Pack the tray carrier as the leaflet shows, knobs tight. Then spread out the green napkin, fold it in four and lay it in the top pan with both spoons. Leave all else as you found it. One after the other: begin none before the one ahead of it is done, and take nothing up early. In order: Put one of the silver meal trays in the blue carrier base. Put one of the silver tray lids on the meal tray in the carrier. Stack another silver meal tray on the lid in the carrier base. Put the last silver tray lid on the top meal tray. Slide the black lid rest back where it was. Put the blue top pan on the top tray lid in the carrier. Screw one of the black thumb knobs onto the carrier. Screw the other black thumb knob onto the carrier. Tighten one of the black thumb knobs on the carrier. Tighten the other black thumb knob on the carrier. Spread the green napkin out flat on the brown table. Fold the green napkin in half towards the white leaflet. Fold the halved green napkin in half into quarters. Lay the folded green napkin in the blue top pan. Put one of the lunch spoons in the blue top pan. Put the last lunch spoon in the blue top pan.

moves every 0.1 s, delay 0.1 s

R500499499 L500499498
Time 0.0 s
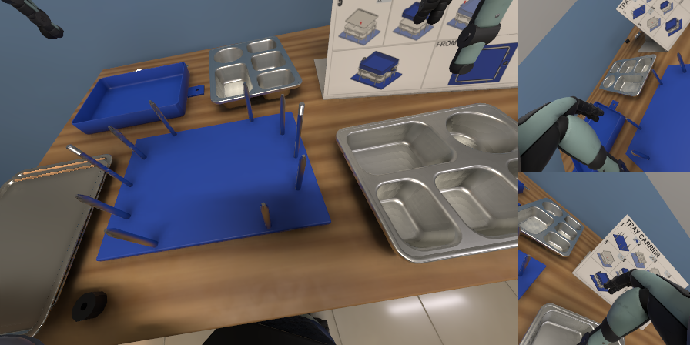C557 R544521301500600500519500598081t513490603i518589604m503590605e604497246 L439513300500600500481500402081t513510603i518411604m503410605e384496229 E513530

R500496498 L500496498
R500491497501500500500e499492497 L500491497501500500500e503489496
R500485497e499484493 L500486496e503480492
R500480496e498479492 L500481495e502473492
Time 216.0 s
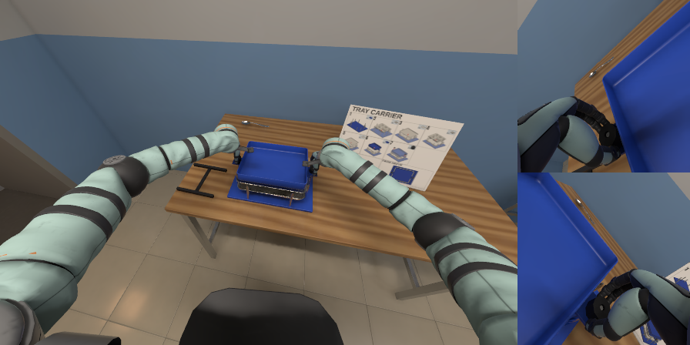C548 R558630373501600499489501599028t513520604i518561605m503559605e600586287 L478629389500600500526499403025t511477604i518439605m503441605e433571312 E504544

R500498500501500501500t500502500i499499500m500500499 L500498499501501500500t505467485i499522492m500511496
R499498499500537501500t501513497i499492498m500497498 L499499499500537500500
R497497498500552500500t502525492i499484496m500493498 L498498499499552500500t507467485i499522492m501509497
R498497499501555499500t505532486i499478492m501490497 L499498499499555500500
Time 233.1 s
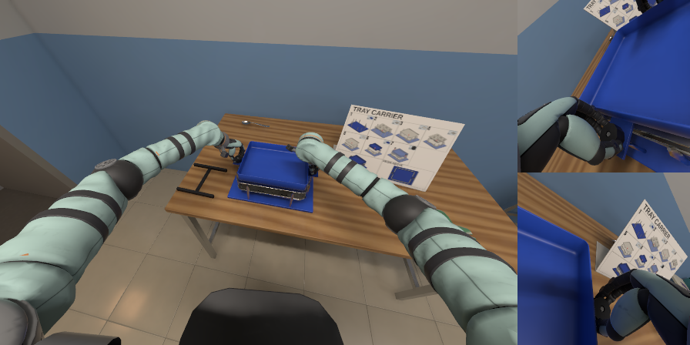C548 R558630372500600500578500563020t505524603i520556605m504557605e584584296 L478629388501600500432500427021t518476604i517440605m503444605e427572309 E504544

Rt516525490i497485495m499488496
Rt513521493i498488496m500491497
Rt505509498i499495499m501496499
Rt498500500i501500500m501501500
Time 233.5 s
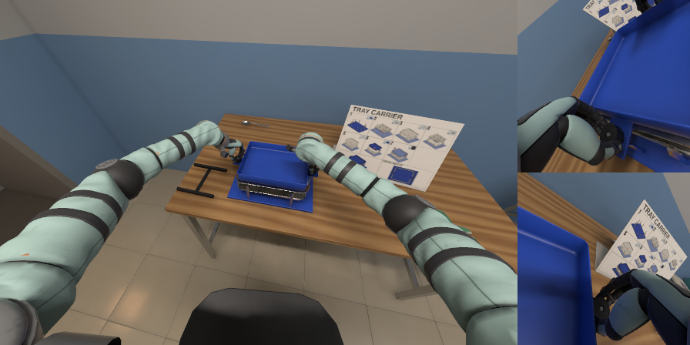C548 R558630372500600500578500563022t507523604i519557605m504557605e584584296 L478629389500600500432500427021t517476604i516440605m503444605e427572309 E504544

Rt499499500i500501500m501501500 Lt495470486i501523492
Rt499499500i500501500m500502500
Rt500499500i500502500m500502500
Rt500496500i500504500m500505500 Lt494471486i500522492
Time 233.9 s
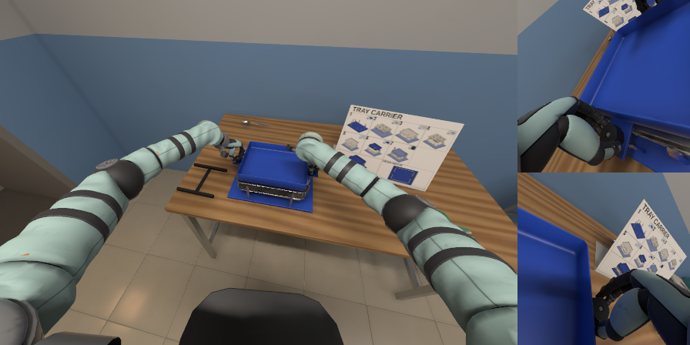C548 R558630373500600500578500563026t506521604i520560605m504559606e584584296 L478629389500600500432500427022t516476604i517440605m503444605e427572309 E504544

Rt503495500i499505500
Rt505496500i498503500m500501499
Rt505498500i499500500
R500498498500499500500t504500500i499498500m499499500
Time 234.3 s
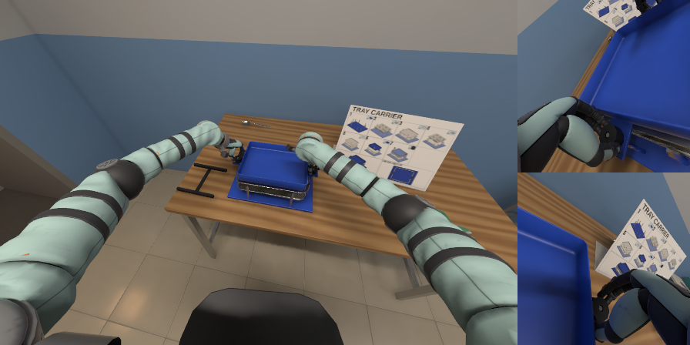C548 R558630373500600500578500563034t510516604i518563605m504562605e583584296 L478629389500600500432500427022t513477604i518441605m503443605e427572309 E504544

R500498499500481500500
R500499499500459501500t503500501e537492489
R501499498500448501500
R501498498500445501500t501501500i500498500m500498500
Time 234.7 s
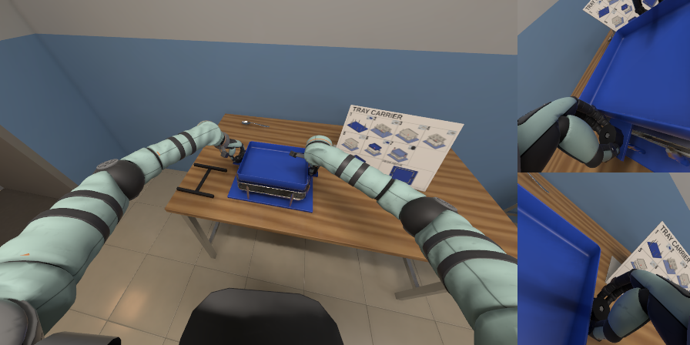C548 R558630373500600499538500593033t513516605i518562605m503562605e596582292 L478629389500600500432500427022t512477604i518441605m503443605e427572309 E504544

R500498499500445501500t500505500i500495500m500495500
R500498499500447501500t500506500i500495500m500495500
R500497499501482501500i500500499m500496500
R499497499501526501500t500505499i500494499m500498499
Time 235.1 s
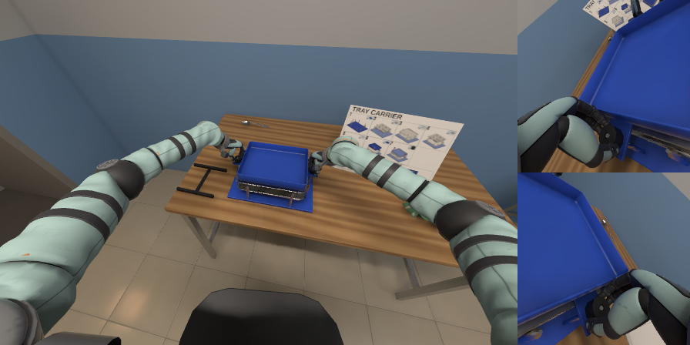C548 R558630373501600499479501598026t513520605i518560606m503558606e604578288 L478629389500600500432500427022t512477604i518441605m503443605e426572309 E504544

R499498499500549500500t501518494i499486496m501494497
R499497499501555500500t503522493i499484496m501493497
R499497499501556500500t503508499i499495499m500498500e461508518
R500497499501553499500t506498501i499503500m499500501 Lt500470487i499521493
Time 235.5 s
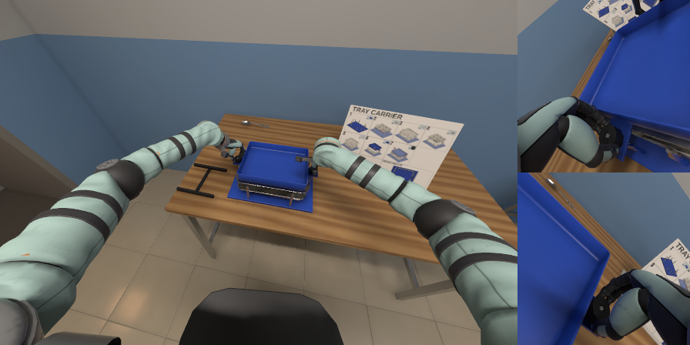C548 R558630373499600499553501585023t505522604i519558605m504558605e593582293 L478629389500600500432500427022t512477604i518441605m503443605e427572309 E504544

R501497498501519499500t507497501i499504500m499501500 L500497498
R499497498500475499500t508497501i500504500m500503500
R500498499500452499500t503497500i500503500m500503500
R501499499500446500500t501502500i500499500m500497500e535487487
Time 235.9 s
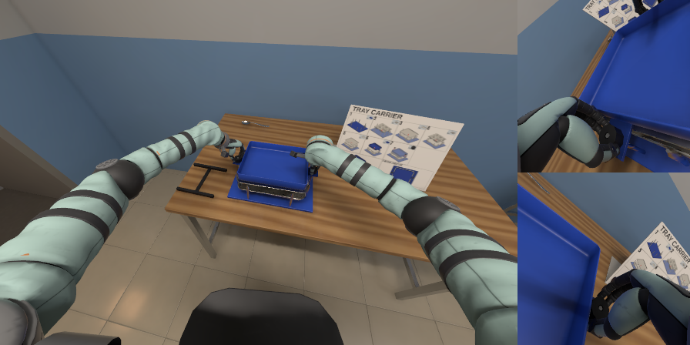C548 R558630372501600500538500593031t512518605i518563605m503561606e596582292 L478629388500600500432500427022t512477604i517441605m503443605e427572309 E504544

R501498498500445501500i500495500m500495500
R500498498500448501500t500502500m500494500
R500498499500482501500t500502499i499500500m501498499
R498498499500526501500t501512497i499493498m501496498
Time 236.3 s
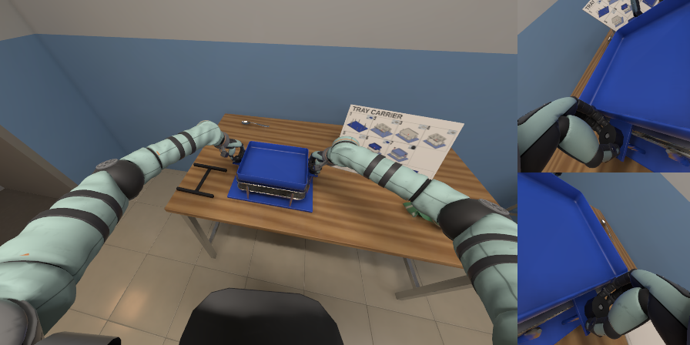C548 R558630372501600500476501597027t513520605i518561606m503557606e605577289 L478629388500600500432500427022t512477604i517442605m503443605e426572309 E504544

R497498498500549501500t502525492i499485496m501493497
R498497499501555500500t505534485i500478493m500488495
R499497500501556499500m500488495
R500497499501555499500t511532486i498480493m500486495
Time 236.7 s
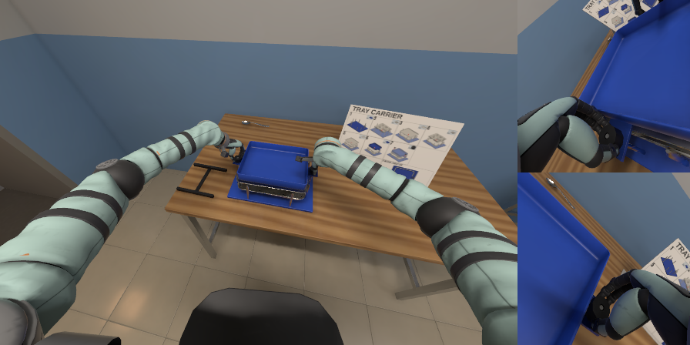C548 R558630372499600499543501590020t505524603i520557605m503557605e598580292 L478629388500600500432500427022t511477604i517442605m503443605e426572309 E504544

R500496498501538499500t516531487
R500496498500516499500t519528489i496485495m501487495
Rt521523492i497487496m501490497 Lt502469487
Rt521518494i497491497m501492497
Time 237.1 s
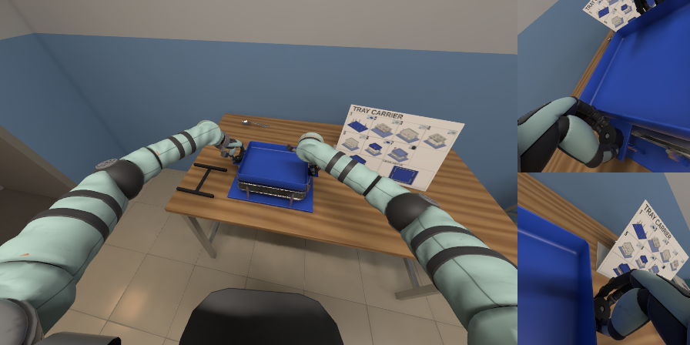C548 R558630372500600500577500564018t501526603i520556605m502557605e585583296 L478629388500600500432500427022t511477604i517442605m504443605e426572309 E504544

Rt518512497i496494498m501494498 Lt501473490i500518494m500509497
Rt516508499i496496499m501496499 Lt500488497i500508498m500504499
Rt515507499i497496499m501495498 Lt500501500i499500500m500499500
Rt515510498i497493498m501495498 Li499499500
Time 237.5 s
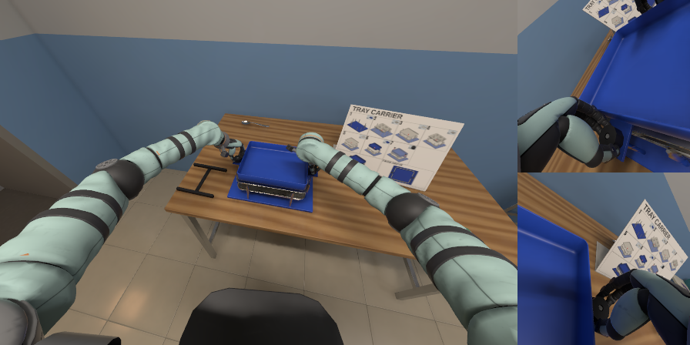C548 R558630372500600500577500563020t506524604i518558605m503555605e585583296 L478629389500600500432500427024t511478604i518441605m503442605e426572309 E504544

Rt515515496i499491498m500496499 Lt500501500i500498500m500498500
Rt516520494i499488497m500496499 Lt500501500i500498500m500498500
Rt516524491i500486496m500495498 Lt500503500i500497500m501497500
Rt516523492m500496499 Li500497500m501497500
R497497501t516520492i499488496m500498499 Li500497500
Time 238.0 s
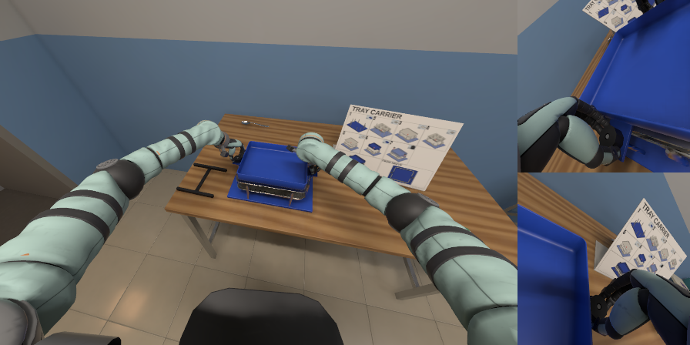C548 R558630372500600499578500563017t507525604i517558605m503552604e584583297 L478629389500600500431500427030t511481604i517438605m504439605e426572310 E504544

Rt515518494i499489497 Li501497500m500500499
Rt514516495i499491498m500500499 L499499499500499500500i501497500
Rt513515496 L499499499500484501500m500501500
Rt513514496m500500501 L500500499500464501500e495486503
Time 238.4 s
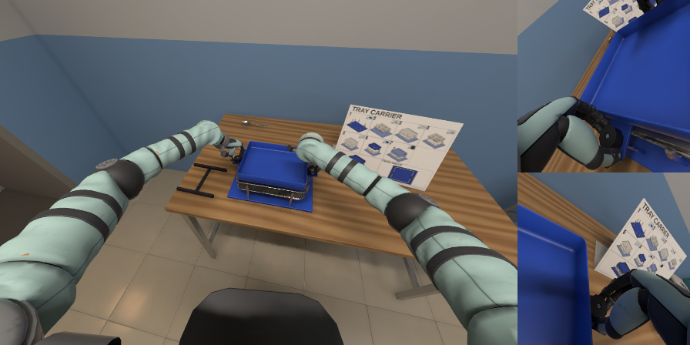C548 R558630372500600499578500563018t507525604i517558605m503553604e584583297 L478629389500600500439500421033t511482604i518436605m504438605e425571310 E504544

Re498495503 L499500499500453500500t500502500i500501500
Rm500499500 L499499499500448499500t501501500i500503500
Rt513513496i500491497 L499498500500445500500t502495500i500504500m500505500
Rt512512497i500493498 L500498500500444500500t502495500i500504500m499500500
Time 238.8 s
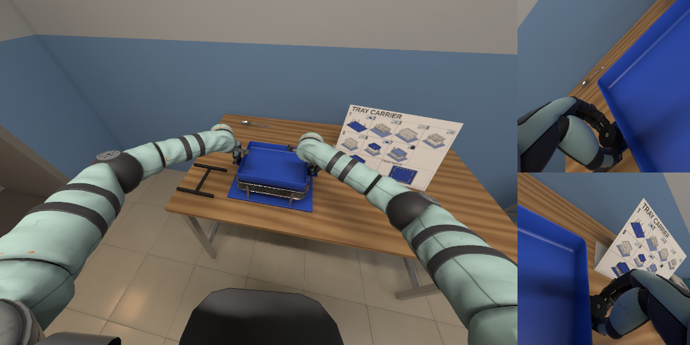C548 R558630372500600500578500563018t507524604i517558605m503553605e585582297 L478629389500600499511499401031t512482604i518438605m504439605e430568312 E504544

Rt512511497m500501500 L500498499501470500500i500504500
Rt513515496i500491498m501500500 L499499499500514501500t501501500i500504500m500498500
Rt514517495i499490498m500499500 L497500499500544501500t501490498i500507499m500505499
Rt515519493i499490497m501496498 L496500498500554500500t501480494i500512497m500509498e470497495
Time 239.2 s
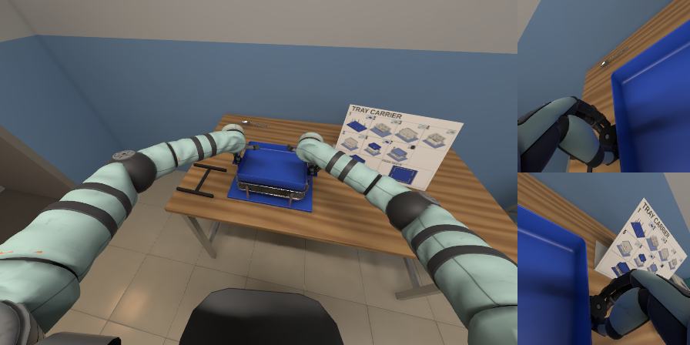C548 R558630372500600499578500563019t507524604i517558605m503553605e584582297 L478629389499600500506500400027t513479604i518440605m503439605e429568312 E504544

Rt515519494 L498499498499554499500t500491498i500506499m500504499
Rt514517495m501497499 L500499499499551499500t498503500i500501500m500497500
Rt515518494i500489497 L501498499500537499500t495505501i501500500m501495501
Rm500497499 L499498500501500499500t496505501
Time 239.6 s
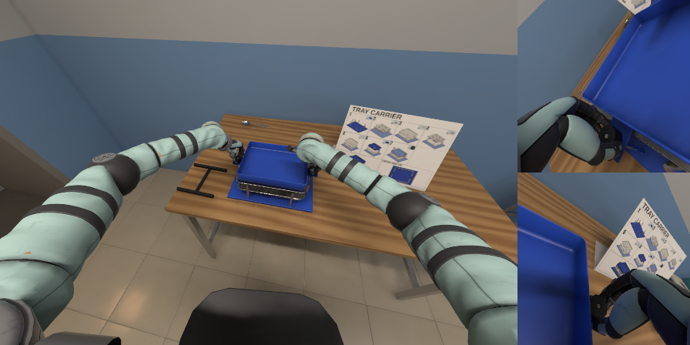C548 R558630372500600499578500563018t508524604i517558605m504552604e585582297 L478629389499600500440499420027t516479604i518439605m503439605e425569311 E504544

L499499499500468499500m500498500
Rt514517494i500490497m500498499 L499499499500453499500i500499500e508500502
L499499500500447499500t499497500i500503500m500503500
L498499500500444500500t499496500i500501500m500505500
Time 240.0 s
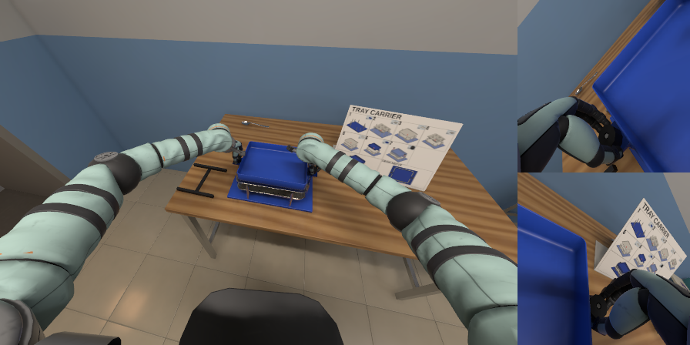C548 R558630372500600499578500563018t508525604i517558605m504552604e585582297 L478629389500600499498499400031t513481605i518438606m503438605e428568312 E504544

L499498499501449500500t499495500m500505500
L499498499501486500500t500499500m500506500
Rt515519494i499488497m500497499 L499499499500529500500t502494498i499505499m500502499
Rt515521493 L498500499499550500500t502481494i499514497m501506497
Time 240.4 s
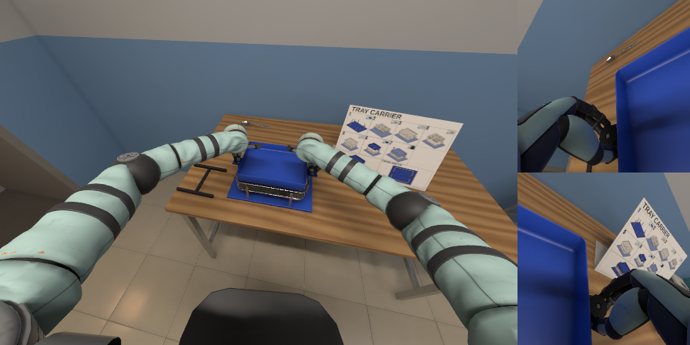C548 R558630372500600499578500563018t508524604i517558605m504552604e584582297 L478629389500600500518500402026t513479605i518439605m503441606e431569312 E504544

L498500498499555500500t502469487i499520493m501510495
Rt515519493 L499499499500553499500i499521493m501510496
Rt514517494i500488497 L501498499500550499500t498470486i500525491m501511496
Rt514516495i500489497 L503498499501536499500
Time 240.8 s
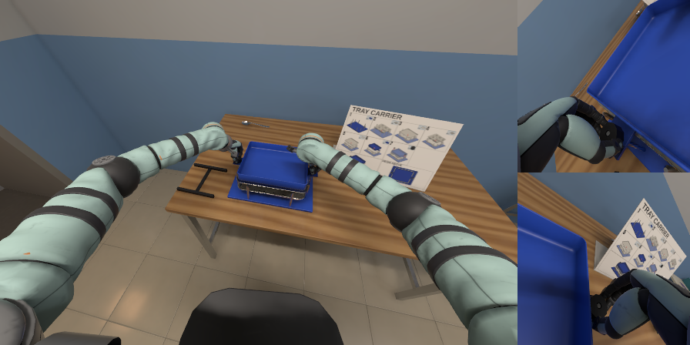C548 R559630372501600499578500563018t508525604i516558605m503552604e585582297 L477629389499600499443499418020t521474604i516439605m502444604e426570310 E504544

Rt513516495i500490497m500498499 L503498498501517499500t493471486
Rt513516495 Lt491470486m502507497
Rt513515496i500491498
Rt511515496 Lt491472487i500523492m501507497
